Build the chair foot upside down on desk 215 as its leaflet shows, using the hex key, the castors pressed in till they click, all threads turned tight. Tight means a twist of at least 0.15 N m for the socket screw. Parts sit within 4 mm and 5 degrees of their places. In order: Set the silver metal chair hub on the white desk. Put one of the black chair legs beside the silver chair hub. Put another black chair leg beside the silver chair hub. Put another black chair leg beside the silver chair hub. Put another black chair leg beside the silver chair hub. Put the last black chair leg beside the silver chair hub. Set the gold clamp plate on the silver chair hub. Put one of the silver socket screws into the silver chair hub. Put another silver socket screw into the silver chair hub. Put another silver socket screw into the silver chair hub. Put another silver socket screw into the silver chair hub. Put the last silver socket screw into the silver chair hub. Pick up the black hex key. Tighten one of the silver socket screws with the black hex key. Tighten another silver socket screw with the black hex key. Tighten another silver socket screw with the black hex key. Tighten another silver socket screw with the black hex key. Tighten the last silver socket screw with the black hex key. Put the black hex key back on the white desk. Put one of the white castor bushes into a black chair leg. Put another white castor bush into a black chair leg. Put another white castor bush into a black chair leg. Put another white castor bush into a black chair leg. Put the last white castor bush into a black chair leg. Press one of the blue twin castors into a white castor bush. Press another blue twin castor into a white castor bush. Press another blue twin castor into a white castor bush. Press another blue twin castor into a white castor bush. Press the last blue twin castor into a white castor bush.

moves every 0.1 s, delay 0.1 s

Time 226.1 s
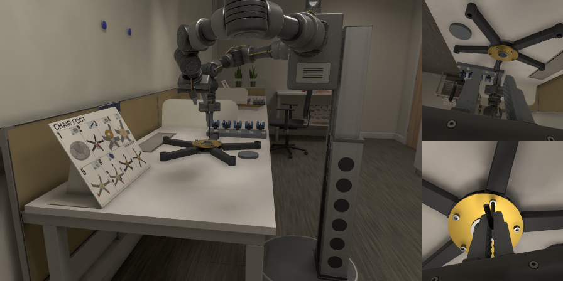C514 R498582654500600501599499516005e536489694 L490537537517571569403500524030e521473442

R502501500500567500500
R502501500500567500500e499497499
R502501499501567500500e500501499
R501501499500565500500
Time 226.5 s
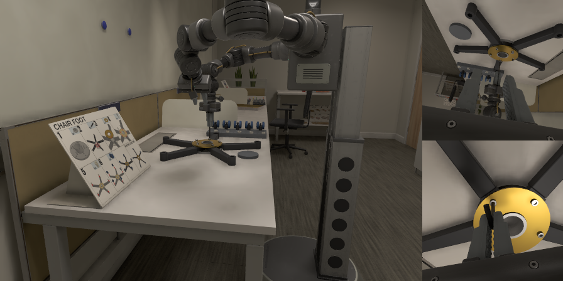C514 R499582654501600500576500435005e536488695 L490536537517571569403500524030e521473442

R501501499500558500500e500502500
R500500499500546500500e499497499
R500497499500528500500
R500493500500510500500
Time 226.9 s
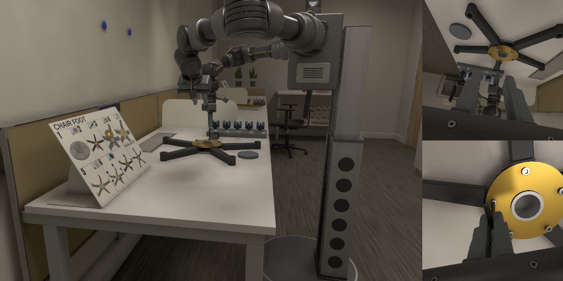C514 R499582653501600500511500401005e536488694 L490537537517571569403500524030e521473442

R500492501500490500500
R500494501500474500500
R500498501500456500500e497489498
R499498501500443500500
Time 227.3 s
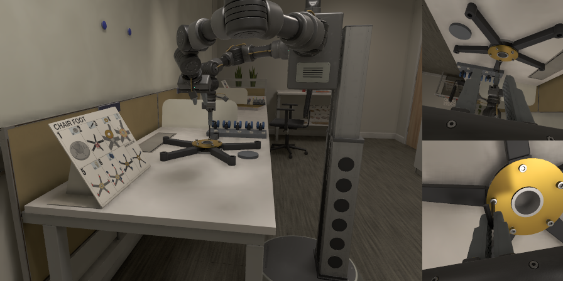C514 R499580654501600500516500401005e536486695 L490536537517571569403500524030e521473442

R499498502500435500500
R498497502500434500500
R498498502500433500500
R498498501500433500500
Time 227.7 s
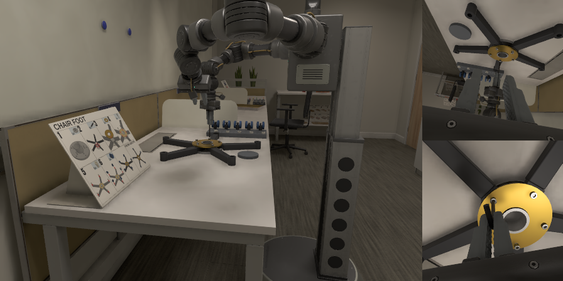C514 R499579654501600500581500441005e535482694 L490536537517571569403500524030e521474442

R498497500500433500500
R498498500500433500500e496483494
R498498499500432500500
R498497498500432500500
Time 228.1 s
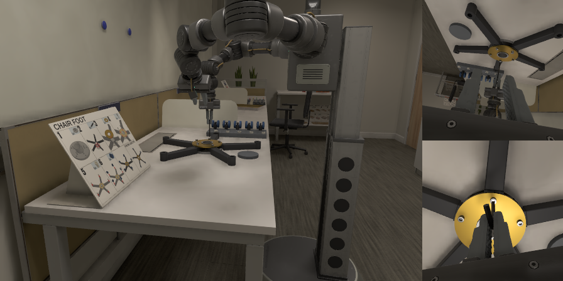C514 R498579655500600501597499524005e533477692 L490537537517571569403500524030e521474442

R499498498500433500500
R499497498500433500500
R499498498500433500500e499493498
R499497498500432500500e500498500
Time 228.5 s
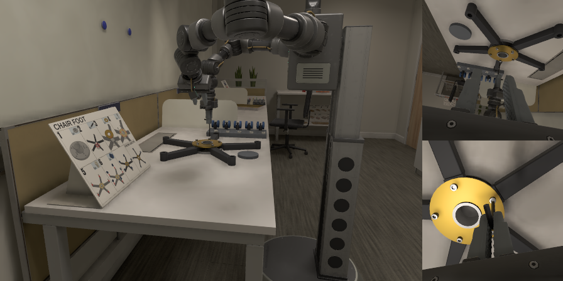C514 R497578654500600501543499590005e532472689 L490537537517571569403500524030e521473442

R500498498500432500500
R501498498500433500500e501499502
R502498498500433500500
R502498498500433500500e501497501
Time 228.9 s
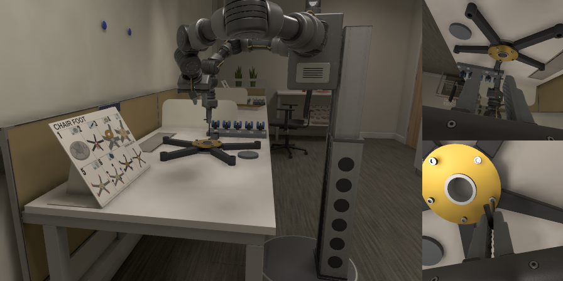C514 R497577653499600500457499590005e532470688 L490536537517571569403500524030e521473442

R502498499500433500500e501498501
R502498499500433500500
R502497500500433499500e501499502
R503498500500433499500e501501502
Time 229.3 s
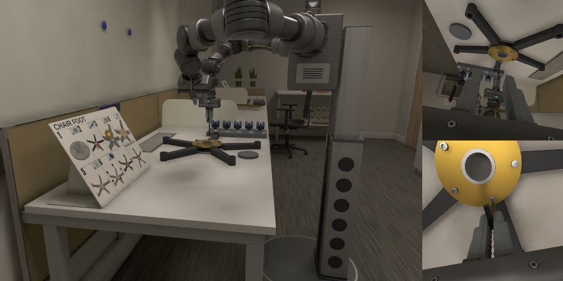C514 R498576652499600500403499526005e532469689 L490537537517571569403500524030e521473442

R503498501500442500500
R502499501500454500500
R500498501500472500500
hold
